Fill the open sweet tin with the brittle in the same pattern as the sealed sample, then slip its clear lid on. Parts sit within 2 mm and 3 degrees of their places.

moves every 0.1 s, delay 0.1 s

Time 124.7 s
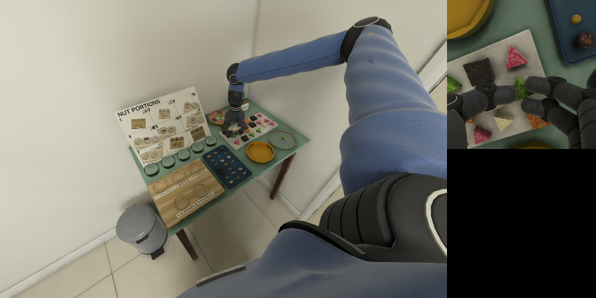C548 R514675434500600500403500477007t500483659i515513661m485510660e602542388

R543494464500478500500i500496498e545498476
R542498464499479500500t500504498i500495498e544502475
R538500467499482499500e540510476
R532503473499488499500e535518478
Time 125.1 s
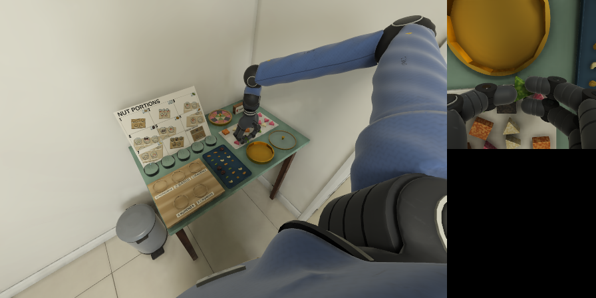C548 R533672419499600501414500448007t500483659i515513661m485510660e625541376

R525505479499493499500
R515504487
R508504492t500503498i500496498
R503502496
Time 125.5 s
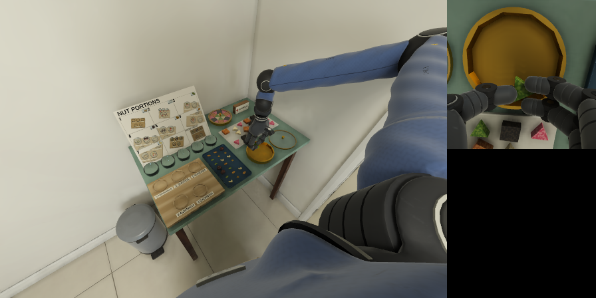C548 R542673412500600500420500440006t500483659i515513661m485510660e632544371

R501500498
hold
hold
hold
Rm500499500
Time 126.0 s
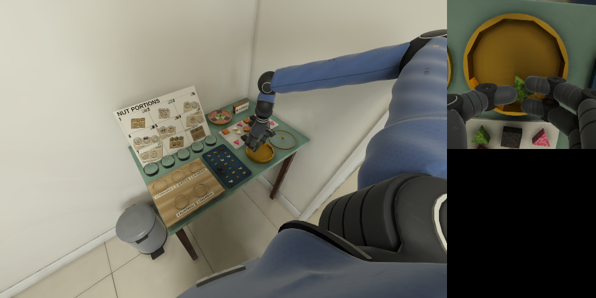C548 R543674411500600500420500441006t500483659i515513661m485510660e633545370

R499500499m500501500
R499502498
R500506498
R500510498
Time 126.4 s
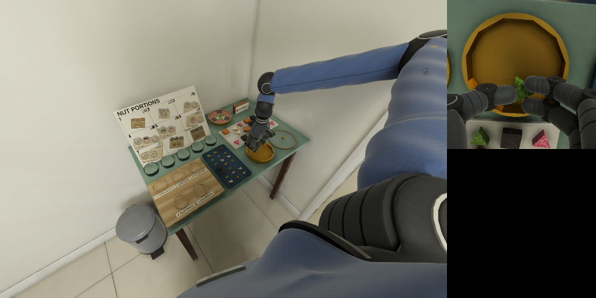C548 R543676411500600500420500441007t500483659i515513661m485512660e633545371

R500512499t500502499i500497498m500499500
R499510499
R499506498
hold
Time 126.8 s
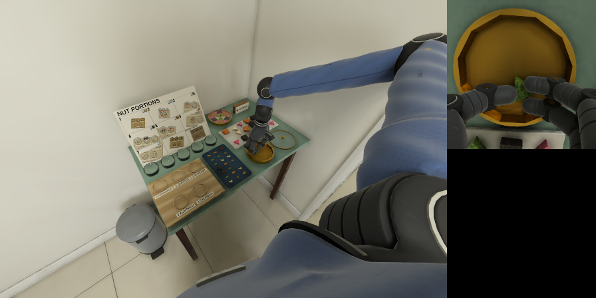C548 R543681411500600500420500441007t500483659i515512660m485512661e632547372

hold
R500498499i500498499
hold
hold
Rt500501499
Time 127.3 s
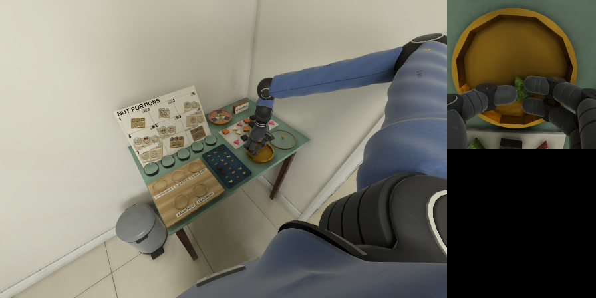C548 R543681411500600500420500441007t500483659i515512660m485512661e632547372

Rt500501500i500499500m500499500
Rt500499500i500501500m500501500
Rt500498500i500503500m500503500
Rt500496500i500504500m500504500
Rt500499500i500504500m500505500
Rm500503500
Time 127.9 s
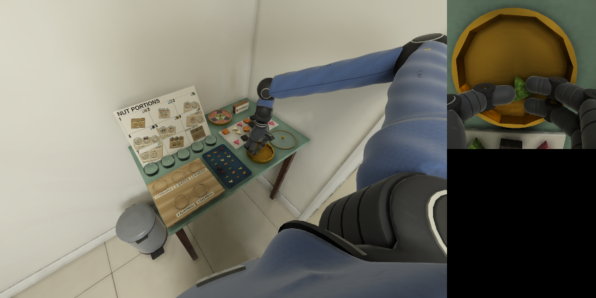C548 R543681411500600500420500441012t500480659i515515661m485515661e632547372

hold
Rm500500499
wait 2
R499494499t500494499i500507499m500507500
R499490500
R496487505500501500500
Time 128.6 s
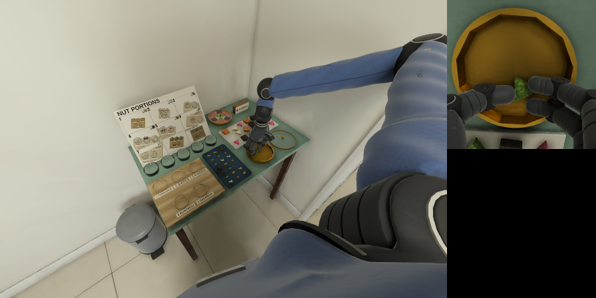C548 R543680411500600500420500441019t500478659i515520660m485520660e632547371

R491488512500503500500t500498500i500502500
R484490522500508500500e482495513
R479493532500513500500e472494519
R474495540501518500500e467497522
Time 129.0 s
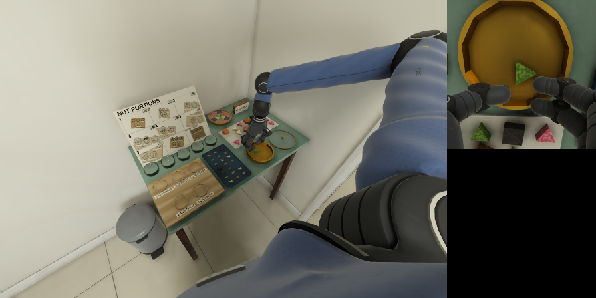C548 R539676417500600500416500445026t500475658i515523660m485523660e628545374

R472496544501522500500e463500523
R473498543501522500500e462501522
R475500539501518500500
R479501532501512500500
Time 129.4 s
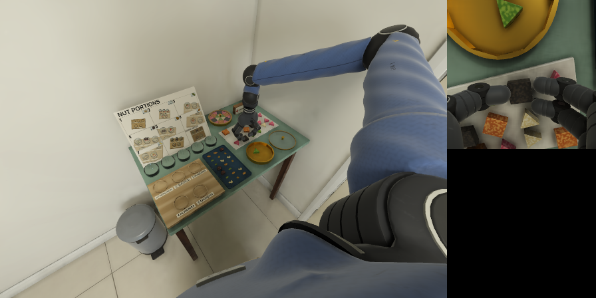C548 R529677434500600499404500471026t500475658i515523660m485524660e613545383

R484502524501507500500
R490503515
R494502508
R498501503
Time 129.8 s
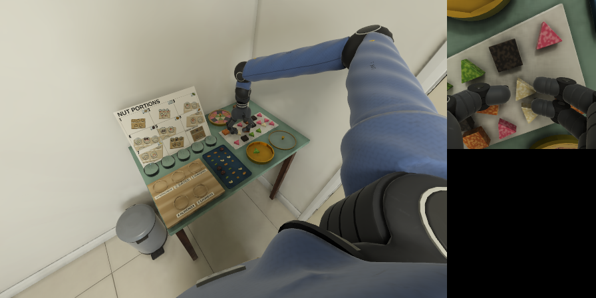C548 R521678446500600499401500484026t500475658i515523660m485524660e602547388

hold
hold
hold
hold
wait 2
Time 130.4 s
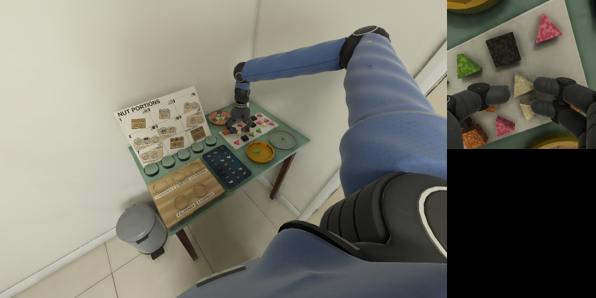C548 R521679446500600500401500483026t500475658i515523660m485524660e602547389

hold
R501504498t500506500i500496500m500495500
R502509498500501500500
R501508499t500505500i500495500m500495500
Rt500503500i500495500m500495500
Rt500502500i500496500m500495500
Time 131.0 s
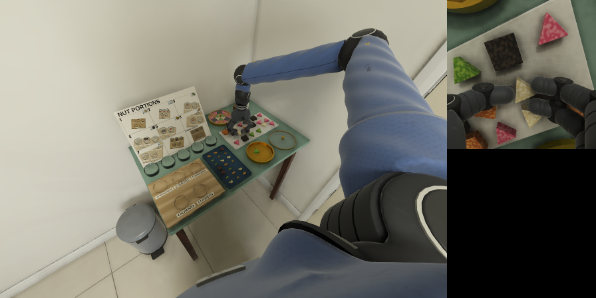C548 R521682446500600500401500484017t500480658i515520660m485519660e602549389

Rt500503500i500495500m500495500
Rt500503500i500495500m500495500
Rt500504500m500495500
R500497499t500499500i500500501m500495500
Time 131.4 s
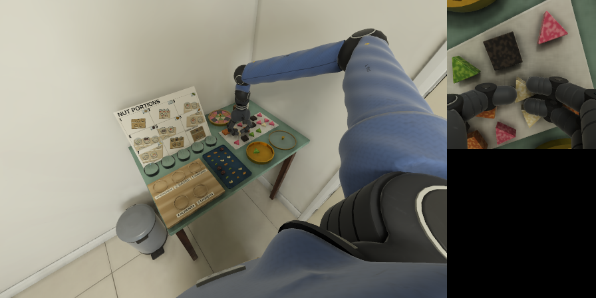C548 R521682446500600500401500484008t500483659i515514660m485514660e602549389

R500495499i500501500m500494500
R500491498t500501499i500499499m500499499
R500487497t500504498i500497498m500499498
R503485494500501500500e504494498
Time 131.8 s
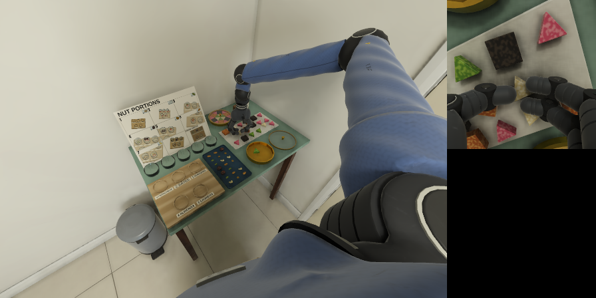C548 R521680446500600500401500484007t500482659i515514660m485510661e603547388

R508485488500504500500t500503499i500497499e510494495
R517487477500509500500e523497489
R524490468500515500500e532502484
R530493461500523500500e539505479
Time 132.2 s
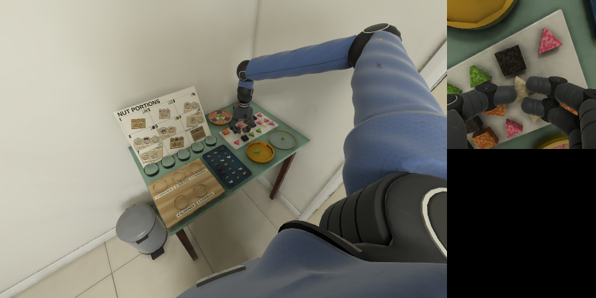C548 R525675442500600500400500491007t500483659i515514660m485511660e609545385

R534496457499527500500t500503498i500496498e543508475
R533498458499526500500t500504498m500498499e542507474
R530500461499522500500
R524503467499515499500
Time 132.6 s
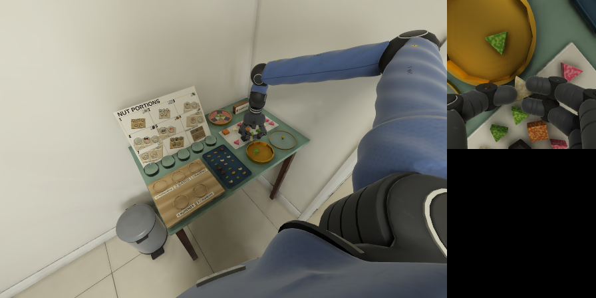C548 R539673425499600501403499526007t500483659i515514661m485511660e627547375

R518504475499508499500
R512505483
R506504490499501500500t500503498
R502502495
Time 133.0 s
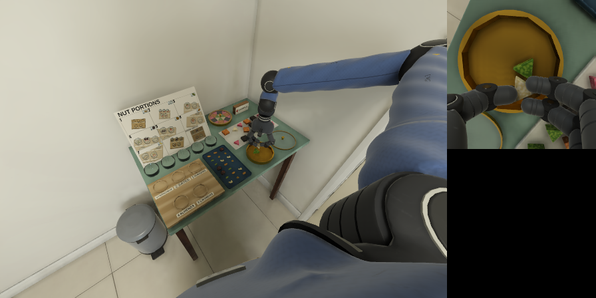C548 R547676415500600500408500540007t500483659i515514661m485511660e636550369

Rm500499499
Rm500499500
R500498499
hold
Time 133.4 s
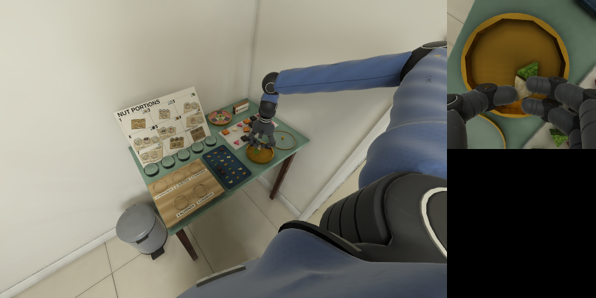C548 R548677414500600500408500540007t500483659i515514661m485511660e637550368

R500500499500501500500i500497498
R500502498
R500505498
R500507499
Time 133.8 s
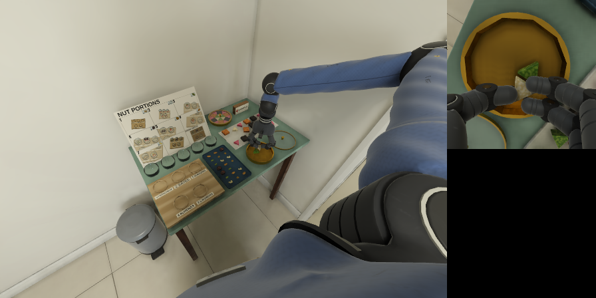C548 R548677414500600499409500541007t500483659i515514660m485511660e637551368

R500507499t500502499m500499500
R500505499
R500502498
Ri500497499
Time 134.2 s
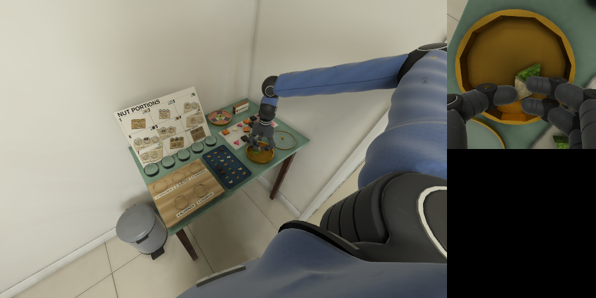C548 R548681414500600499409500541007t500483659i515514660m485511661e636552368

hold
hold
Rt500501499i500499499m500500499
Rt500499500i500500499m500500499
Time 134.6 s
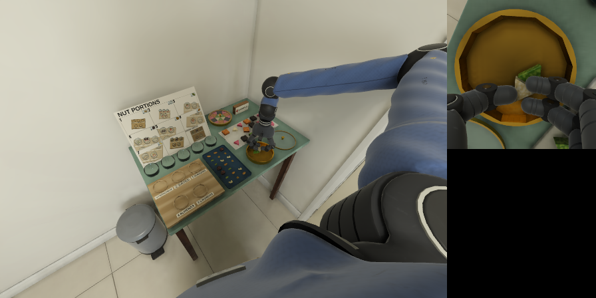C548 R548681414500600499409500541007t500483659i515514660m485511661e636552368

Rt500498500i500502500m500502500
Rt500497500i500503500m500503500
Rt500498500m500506500
Rt500500499
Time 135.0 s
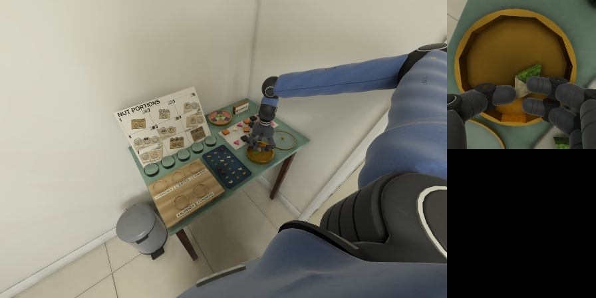C548 R548681414500600499409500541011t500481659i515516660m485513660e636552368

Rt500501500
Rt500501500
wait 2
R499494499t500494500i500507500m500507500
R499490500
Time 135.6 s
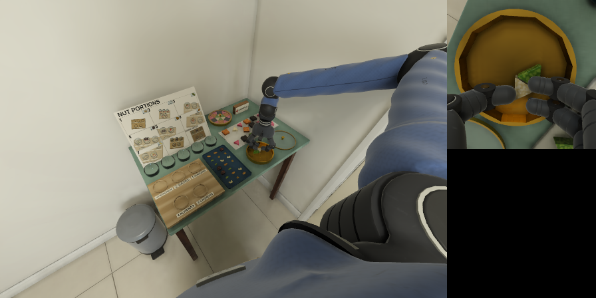C548 R548681414500600499409500541013t500481659i515517660m485517660e636552368

R498488507500498500500
R496489515500495500500i500502500m500502500
R493492527500487500500t500499500e485493512
R490494538500479500500e476493518
